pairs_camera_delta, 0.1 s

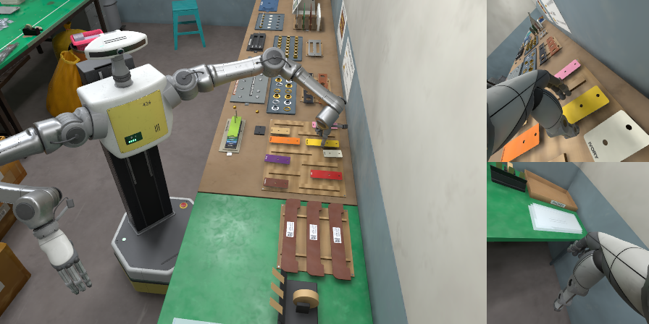R -492 322 1061, 2 73 68, 62 53 -58, 104, tips 9 -10 133, 25 112 135, 7 113 135, -11 113 131. L 387 -110 1734, 2 73 68, -13 68 -73, 66, tips 12 -10 134, 26 -91 135, 7 -92 136, -11 -44 71. Base. Camera 1139, -2 -73 -68

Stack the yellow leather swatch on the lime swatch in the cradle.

R: position x=+0 y=+0 z=+0 rotation rx=+0.0 ry=+0.0 rz=+0.0 | L: position x=+1 y=+8 z=+7 grip=-9 thumb thumb_x=+1 thumb_y=-5 thumb_z=+0 index index_x=+0 index_y=+5 index_z=+0 middle middle_x=+0 middle_y=+5 middle_z=+0 ring ring_x=+0 ring_y=+0 ring_z=+0 | base forward=+0 left=+0 turn_left=+0.0
